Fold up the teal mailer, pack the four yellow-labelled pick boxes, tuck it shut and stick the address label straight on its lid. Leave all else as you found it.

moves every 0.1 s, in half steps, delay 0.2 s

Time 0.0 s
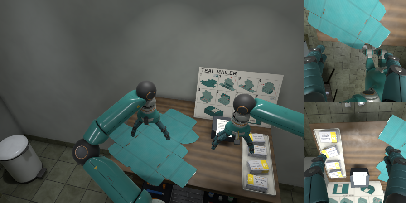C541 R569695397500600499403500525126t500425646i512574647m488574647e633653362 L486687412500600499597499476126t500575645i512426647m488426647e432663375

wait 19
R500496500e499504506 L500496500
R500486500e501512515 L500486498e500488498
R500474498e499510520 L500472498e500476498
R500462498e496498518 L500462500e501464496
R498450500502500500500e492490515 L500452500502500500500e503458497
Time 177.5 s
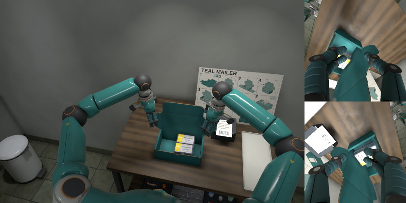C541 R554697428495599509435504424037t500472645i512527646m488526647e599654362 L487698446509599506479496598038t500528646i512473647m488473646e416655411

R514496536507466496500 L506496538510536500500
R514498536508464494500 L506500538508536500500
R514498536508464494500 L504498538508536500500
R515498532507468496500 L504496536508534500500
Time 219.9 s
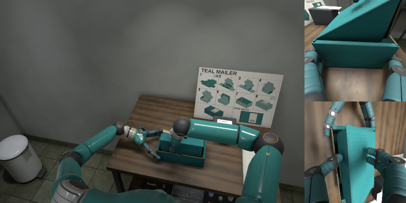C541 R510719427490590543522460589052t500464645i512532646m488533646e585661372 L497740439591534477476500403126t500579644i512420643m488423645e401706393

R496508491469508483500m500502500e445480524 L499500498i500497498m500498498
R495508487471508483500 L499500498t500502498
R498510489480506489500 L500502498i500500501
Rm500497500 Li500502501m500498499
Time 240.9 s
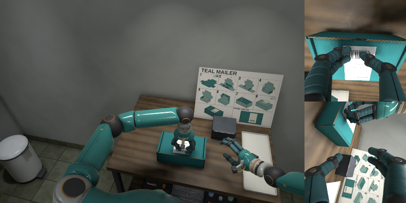C541 R566710407450534580482406529056t500463646i512536646m488536646e625646307 L523727422501600504403500523018t500518645i512483646m488482646e448671411

L504488519t500501501e506484501
L512488554e521484497
L514502557
L509514531
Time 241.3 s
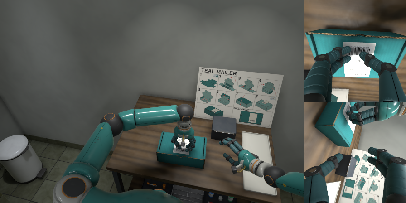C541 R566710407450534579482406529056t500463646i512536646m488536646e625646307 L524725427500600503403500523019t500519646i512483647m488483646e450668410

L503522507
hold
hold
hold
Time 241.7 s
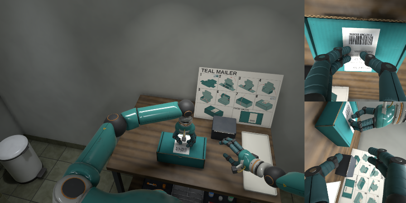C541 R566710406450534580482406529056t500463646i512536646m488536646e625646307 L525726431501600504403500523019t500518646i512483647m488483646e452669410

hold
hold
L493492503t500509500i500491500m500491500
L483470502500500498500t500520499i500480499m500483500
L455460508500500492500t500522499i500478499m500480500
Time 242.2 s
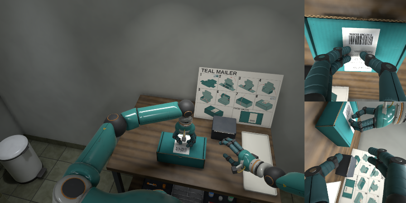C541 R566710406450534579482406529056t500463646i512536646m488536646e625646307 L525726431501600503403500523019t500519646i512482647m488483646e452669410

L425468511499500487500t500513500i500486500
L410476514499500485500i500495500
L410474516499502485500
L410476516499502487500e395492494
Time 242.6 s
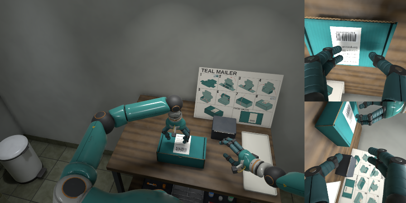C541 R566710407450534579482406529056t500463646i512536646m488536646e625646307 L511719433509600504403508523060t500540645i512462646m488463646e434667413

L412476515499500487500e398490487
L412476515499500487500t500499500e402492481
L410478514497502487500e403494475
L412476517497502487500e409490469
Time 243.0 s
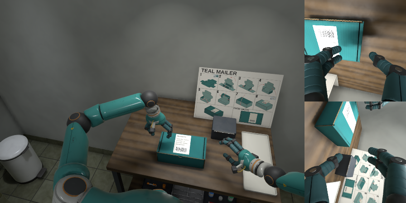C541 R566710407450534579482406529056t500463646i512536646m488536646e625646307 L491713437519598504404517523061t500540646i512462646m488462646e411665410

L418476516499500487500
L449486509
hold
hold
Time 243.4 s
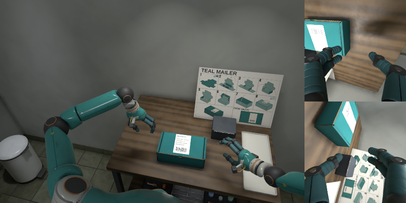C541 R566710407450534580482406529056t500463646i512536646m488536646e625646307 L476708439527596503406526523060t500539646i512462646m488462646e396664405

L502500500500500500500
hold
hold
hold
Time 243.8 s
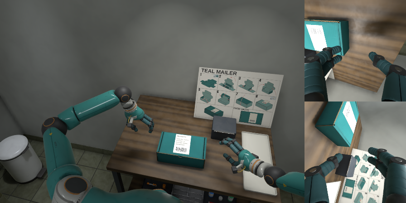C541 R566710407450534579482406529056t500463646i512536646m488536646e625646307 L475708439527596502406526524060t500539646i512462646m488462646e394664404

hold
hold
hold
hold
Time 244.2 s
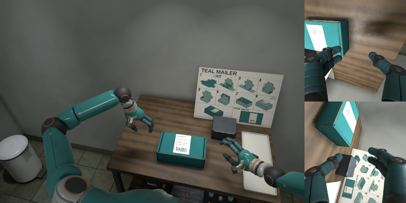C541 R566710407450534579482406529056t500463646i512536646m488536646e625646307 L475708439527596502406526524060t500539646i512462646m488462646e394664404

hold
hold
hold
hold
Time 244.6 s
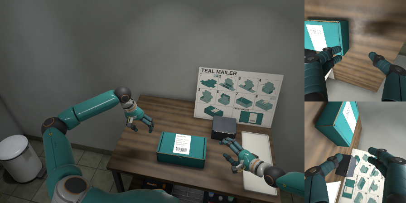C541 R566710407450534580482406529056t500463646i512536646m488536646e625646307 L475708439527596502406526524060t500539646i512462646m488462646e394664404

done
